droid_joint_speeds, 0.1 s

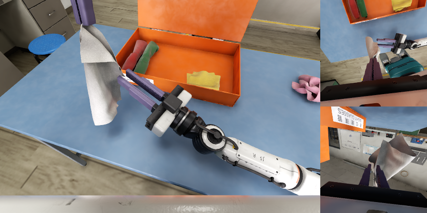R joints 23 31 -62 122 -60 -15 92, 430 89 182, 58 79 22, -81 59 0, 20. L joints 142 13 -127 70 -32 106 22, 423 132 337, -23 8 -97, -34 -94 0, 2. Torso joints 302. Base. Head 0 55. Camera 142 0 460, 57 0 -82, 0 -100 0

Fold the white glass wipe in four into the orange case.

[-0.04, -0.05, 0.03, -0.09, -0.16, 0.06, 0.13, 0.87, -0.01, 0.02, -0.01, 0.06, -0.01, -0.05, 0.01, 1.00, 0.016, 0.000, 0.000, 0.00, 0.00, 0.00]
